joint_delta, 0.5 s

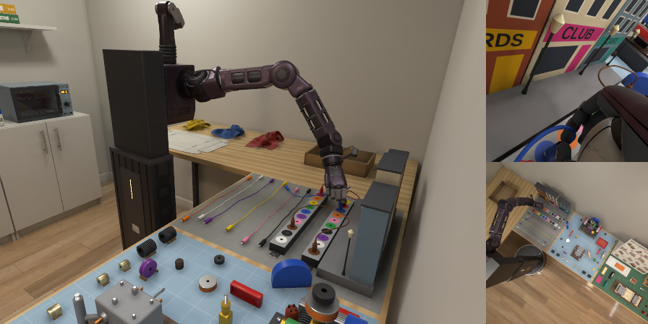R joints 128 65 134 70 -56 30 -49, 124 -715 56, 9 -15 -98, -87 -50 0, 0, tips 14 30 91, 16 45 92, 6 37 59, -8 34 53, -17 33 48. Torso joints 662. Base. Camera -732 -964 490, 75 56 -35, 61 -79 3

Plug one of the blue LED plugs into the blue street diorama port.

R491505512492498504500500t502509495i501491495m500500494r500500496l500500496
